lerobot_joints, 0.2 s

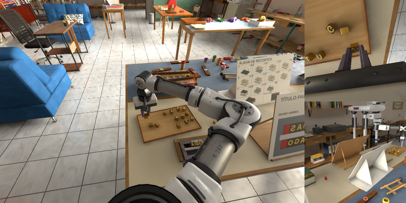R joints 59 94 -92 108 93 -86 41, 720 -41 67, 1 0 -100, -14 99 0, 20. Torso joints 606. Base. Head -8 43. Camera 252 -11 602, 72 -10 -69, -14 -99 0
{"j1.pos": 59.2, "j2.pos": 93.8, "j3.pos": -92.0, "j4.pos": 108.3, "j5.pos": 92.6, "j6.pos": -86.2, "j7.pos": 41.0, "grip.pos": 18, "t1.pos": 605.7, "forward.pos": 0.0, "left.pos": 0.0, "turn_left.pos": 0.0, "pan.pos": -8.1, "tilt.pos": 43.3}

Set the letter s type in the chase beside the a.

{"j1.pos": 63.6, "j2.pos": 94.8, "j3.pos": -89.4, "j4.pos": 111.7, "j5.pos": 94.4, "j6.pos": -88.0, "j7.pos": 32.7, "grip.pos": 0, "t1.pos": 605.5, "forward.pos": 0.0, "left.pos": 0.1, "turn_left.pos": 0.0, "pan.pos": -8.0, "tilt.pos": 43.3}
